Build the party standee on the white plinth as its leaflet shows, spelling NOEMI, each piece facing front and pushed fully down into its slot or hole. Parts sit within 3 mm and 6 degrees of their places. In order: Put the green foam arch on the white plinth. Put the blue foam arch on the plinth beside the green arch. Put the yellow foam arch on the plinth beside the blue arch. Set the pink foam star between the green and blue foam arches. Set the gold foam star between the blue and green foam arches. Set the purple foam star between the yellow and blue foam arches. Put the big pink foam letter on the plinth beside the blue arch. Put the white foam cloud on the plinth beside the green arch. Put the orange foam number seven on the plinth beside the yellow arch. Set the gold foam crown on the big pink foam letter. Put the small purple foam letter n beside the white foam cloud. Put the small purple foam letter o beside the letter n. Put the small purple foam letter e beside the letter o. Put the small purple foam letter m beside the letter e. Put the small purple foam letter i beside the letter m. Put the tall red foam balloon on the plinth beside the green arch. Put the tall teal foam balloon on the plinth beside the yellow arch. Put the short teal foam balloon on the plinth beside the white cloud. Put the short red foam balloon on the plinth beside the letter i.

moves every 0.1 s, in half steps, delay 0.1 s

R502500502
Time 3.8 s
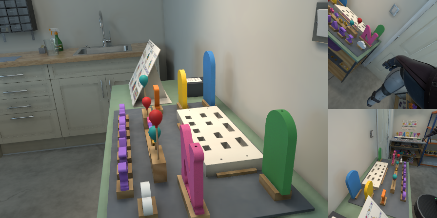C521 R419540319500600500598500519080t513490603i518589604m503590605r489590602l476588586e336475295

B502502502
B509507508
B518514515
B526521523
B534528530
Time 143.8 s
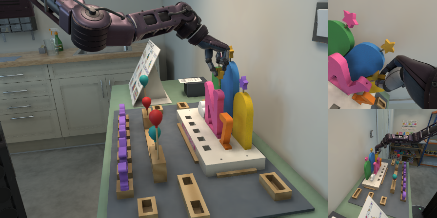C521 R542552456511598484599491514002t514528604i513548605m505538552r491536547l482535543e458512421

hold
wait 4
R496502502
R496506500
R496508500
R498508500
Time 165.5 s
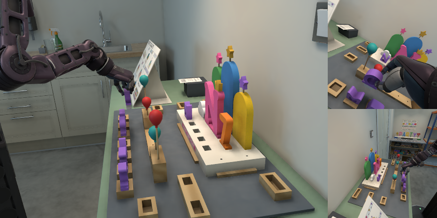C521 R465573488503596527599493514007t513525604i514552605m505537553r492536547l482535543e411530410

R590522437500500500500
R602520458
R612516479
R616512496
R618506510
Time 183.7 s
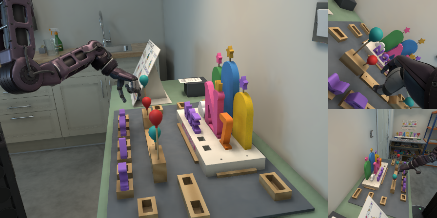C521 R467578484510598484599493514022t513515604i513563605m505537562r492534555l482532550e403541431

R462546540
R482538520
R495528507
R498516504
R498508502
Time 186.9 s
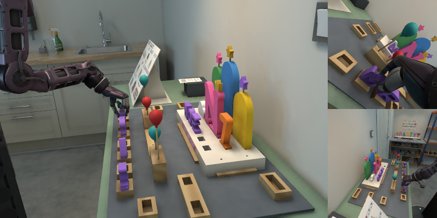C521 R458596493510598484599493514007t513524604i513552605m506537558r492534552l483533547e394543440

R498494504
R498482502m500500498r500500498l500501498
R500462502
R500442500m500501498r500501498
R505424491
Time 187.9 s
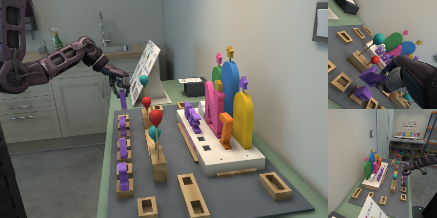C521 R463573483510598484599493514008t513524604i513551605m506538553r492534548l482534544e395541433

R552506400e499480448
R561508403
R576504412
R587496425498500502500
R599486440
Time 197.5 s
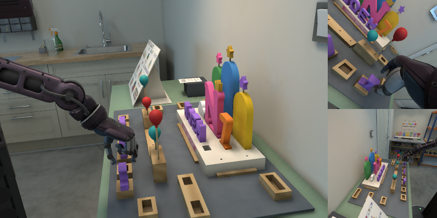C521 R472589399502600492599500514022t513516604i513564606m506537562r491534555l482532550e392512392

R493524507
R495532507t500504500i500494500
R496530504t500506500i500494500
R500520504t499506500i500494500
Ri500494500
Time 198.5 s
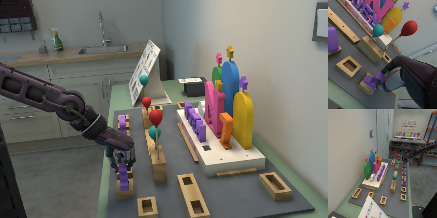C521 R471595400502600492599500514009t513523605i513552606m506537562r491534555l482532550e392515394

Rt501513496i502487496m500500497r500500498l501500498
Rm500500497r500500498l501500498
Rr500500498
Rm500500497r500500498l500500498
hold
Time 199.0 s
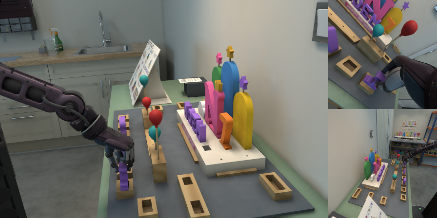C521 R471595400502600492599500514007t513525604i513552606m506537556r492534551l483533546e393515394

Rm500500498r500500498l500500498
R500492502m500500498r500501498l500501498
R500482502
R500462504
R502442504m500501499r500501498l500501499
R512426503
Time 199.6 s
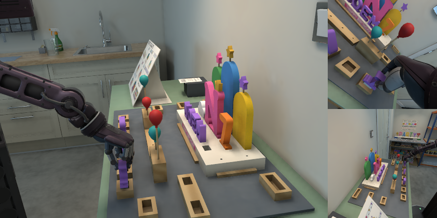C521 R471593400502600492599500515007t513525604i513552606m506537554r492535549l482534544e391513393

R526418499500500502500
R550430497
R572456495
R592490493
R604514494
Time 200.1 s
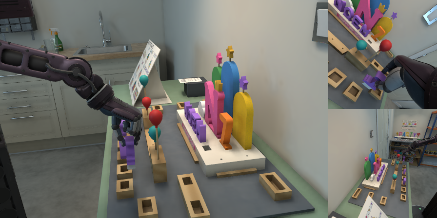C521 R477577399501600492599500514007t513525604i513552606m506538553r492536547l482535543e396506387

R610526497
R613526505
R611516521
R601504542
R587494566
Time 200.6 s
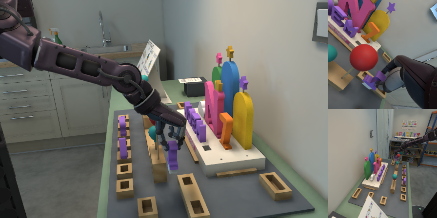C521 R506581399500600492599501514007t513525604i513552606m506538553r492536547l482535543e422509391

R575490585
R562490600
R551494609
R541498608
R536504601
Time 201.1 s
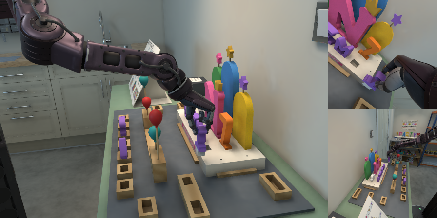C521 R523580418500600492599501514007t513525604i513552606m506538553r492536547l482535543e438516404

R526512582
R515522553
R507524525
R501520510
R498512502
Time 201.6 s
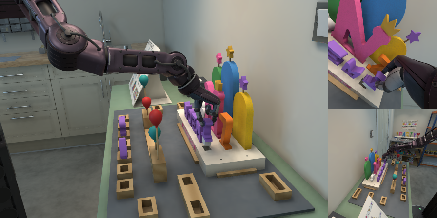C521 R529584435500600492599501514007t513525604i513552606m506538553r492536547l482535543e444522417

hold
hold
hold
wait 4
R496498500
hold
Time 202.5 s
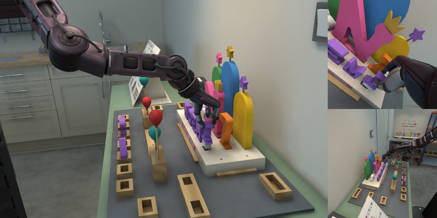C521 R529585435501600492599501514007t513525604i513552606m506538553r492536547l482535543e444523417

hold
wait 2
R496500502499500494500
R492502505501500488500
R492504505
R494506503
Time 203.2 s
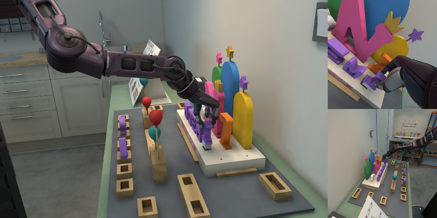C521 R529586435504600492599497514007t513525604i513552606m506538553r492536547l482535543e442523417

R498508500
R500510502
R500510502
R498510502
R498512502
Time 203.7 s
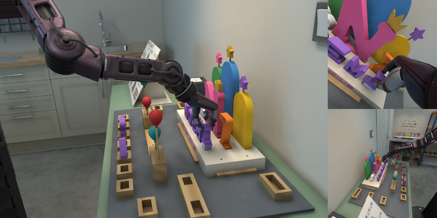C521 R529588435506600492599495514007t513525604i513552606m506538553r492536547l482535543e442524418

R498512502
R498512502
R498510502
R498510500
R498510500
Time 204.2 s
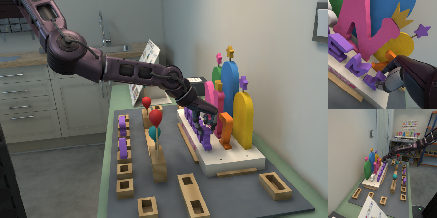C521 R529591435506600492599495514007t513525604i513552606m506538553r492536547l482535543e442525419

hold
hold
hold
R498498500t500506499i501493498
R498496500t500499500i500499500
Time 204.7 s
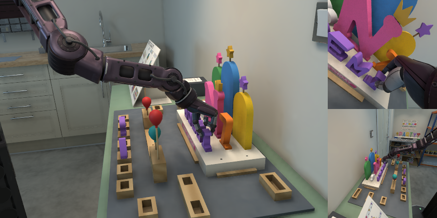C521 R529592435506600492599495514007t513525604i513552606m506538553r492536547l482535543e442525420

Rt500498500i500502500
Rt500496500i500504500
Rt500492500i500510500m500500502r500500501l500500501
Rt500492500i500510500m500499505r500497503l500499504
Rt500496500i500506500r500499505
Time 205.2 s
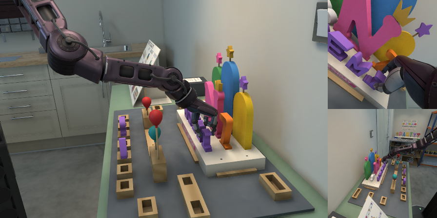C521 R528592435506600492599495514018t513518605i513559606m506538554r492535548l482534543e442525420

Ri500501500m499500505r500499503
R498490502t500493500i500507500m499500504r500500502l501499503
R498474502m500499504r500500502
R492448499502500498500i500506499
R478422496502500496500r500500502l500500502
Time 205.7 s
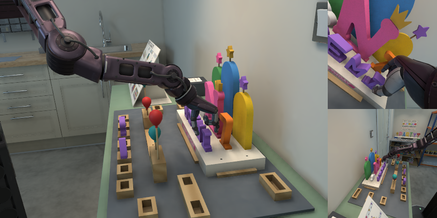C521 R529589435506600492599495514030t513510605i513569606m505537561r492534553l482533548e442525419

R463404488505500489500r500500502
R452394479506500483500
R442398466510500479500r500500502
R437404454512498477500r500500501
R428416445512498475500
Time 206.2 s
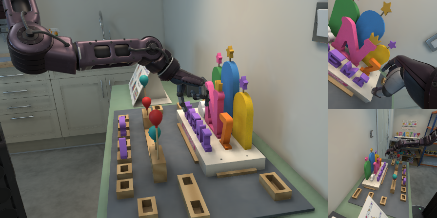C521 R520568431516599496598485514032t513509605i513570605m506536562r492534555l482533550e429520403

R418434440512498477500
R408456441508500481500
R404478443507500485500
R419500456503500492500
R445520471
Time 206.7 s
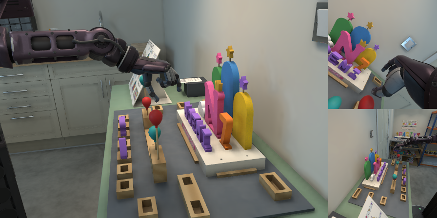C521 R501554418533594504593467513032t513509605i513570605m506536562r492534555l482533550e402512391

R473528487
R490526497500500500500
R498516502
hold
hold
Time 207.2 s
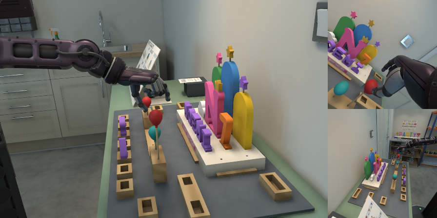C521 R494559413534594505593465513032t513509605i513570605m506536562r492534555l482533550e394511391

hold
hold
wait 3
R502500504
hold
R502500504
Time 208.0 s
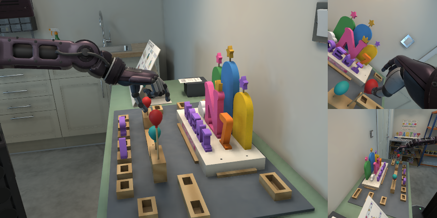C521 R494559413534594505593465513032t513509605i513570605m506536562r492534555l482533550e394511391

hold
hold
R498506504t500505500i500494500
R496514502
R494526503t500505500
R496534502t500504500i500495500
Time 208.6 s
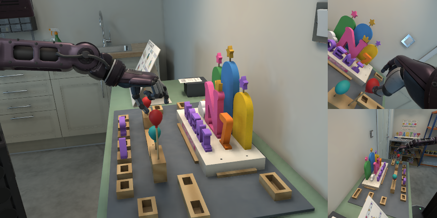C521 R494560414535594505593465513027t513512605i513566605m506536562r492534555l482533550e394512392

R498532504t500504500
R500524502498500502500t500501500i500496500
R500514502t500499500i500496500
Ri500496500
Ri500496500
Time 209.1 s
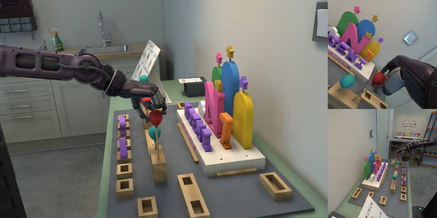C521 R493566413534594505593466513021t513514605i513560605m506536562r492534555l482533550e395514393

Ri500498500
Rt500506499i500497499
Rt501511498i501493498m500500498r500500498l500500498
Ri501492498m500500497l501500498
Rr500500497
Rm500500497l501500498
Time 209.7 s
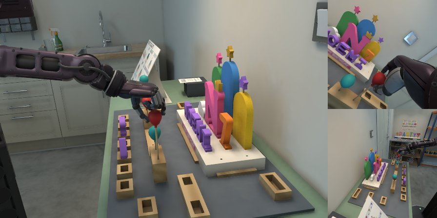C521 R493566413534594505593466513019t513516604i513558605m506536560r492534554l482533549e395514393

Rt500508499i501492498m500500497r500500498
Rr500500498l500500498
R500492504m500500497r500500498l500500498
R500480504
R500458504m500500498r500500498l500500498
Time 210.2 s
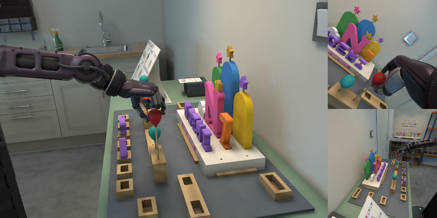C521 R493566414534594505593466513019t512516604i513557605m506536556r492534551l482533546e394514393

R500436502
R500410502m500501498r500501498l500501499
R502392504e499456472
R509386509e505478485
R518390514e516506500
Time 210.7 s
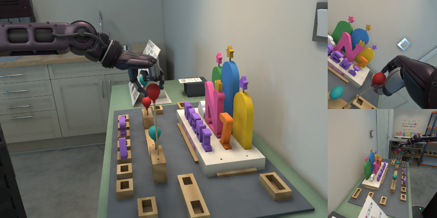C521 R493549413534594505593466513019t512516604i513557605m506537553r492534548l482534544e394507388

R530414523r499501499l500501499e535522509
R545450532e557522508
R560484552
R566506578
R562512598
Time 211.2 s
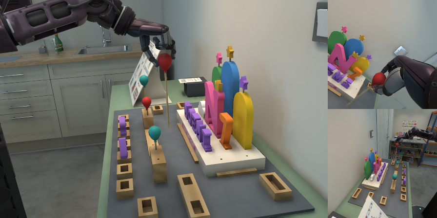C521 R503532421534594505593466513019t512516604i513557605m506537553r491535547l482535543e404510390

R553510611
R544506620
R538504623
R538502623
R538504621
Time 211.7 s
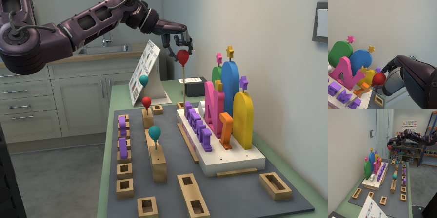C521 R514535445534594504593466513019t512516604i513557605m506537553r491535547l482535543e425519401

R538506621
R538506621
R538506621
R540506619
R542508618
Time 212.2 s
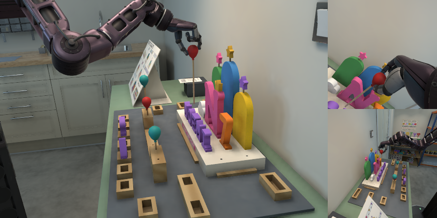C521 R525536476533594504593466513019t512516604i513557605m506537553r491535547l482535543e443526423

R544510618
R546514618
R546516616
R543526608
R540538598
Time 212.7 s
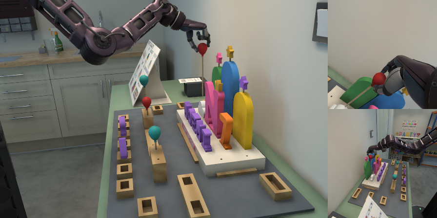C521 R536539504533594504593466513019t512516604i513557605m506537553r491535547l482535543e454527450

R530548577
R515550547
R504544520
R498532502
R496518500
